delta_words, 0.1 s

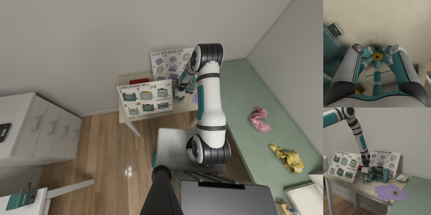R 167 904 547, 1 100 0, -91 1 -42, 22, tips 0 -20 146, 19 -6 146, 12 16 146, -10 15 145, -17 -6 145. Base. Camera 921, 0 90 44, 100 0 0

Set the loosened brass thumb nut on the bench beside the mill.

R right 0 tipaway 0 open 2t500500500i500500500m501501500r499501499l498500499
